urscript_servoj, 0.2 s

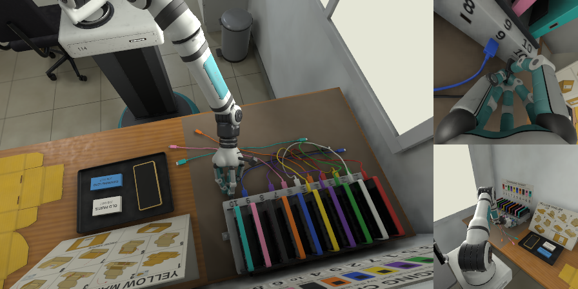R joints -43 63 88 -102 43 -120, 676 340 842, 80 -17 -57, -25 -97 -7, 0, tips 0 -8 150, 28 -9 142, 5 0 144, 1 10 151, -5 1 149. Torso joints 734. Base. Camera 822 288 1599, -38 6 -92, 19 98 -2
servoj([-0.7430, 1.1081, 1.5323, -1.7844, 0.7486, -2.0955])
rq_move(255)
set_thumb([0.000, -0.008, 0.150])
set_index([0.028, -0.009, 0.142])
set_middle([0.005, 0.000, 0.144])
set_ring([0.001, 0.010, 0.151])
set_little([-0.005, 0.001, 0.149])
set_torso([0.734])
set_base([0.000, 0.000, 0.0000])

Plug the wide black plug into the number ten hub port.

servoj([-0.7382, 1.1137, 1.5171, -1.7865, 0.7472, -2.1037])
rq_move(234)
set_thumb([0.000, 0.012, 0.138])
set_index([0.025, -0.009, 0.142])
set_middle([-0.007, -0.009, 0.135])
set_ring([0.012, -0.016, 0.135])
set_little([0.019, 0.005, 0.135])
set_base([0.000, 0.000, 0.0004])
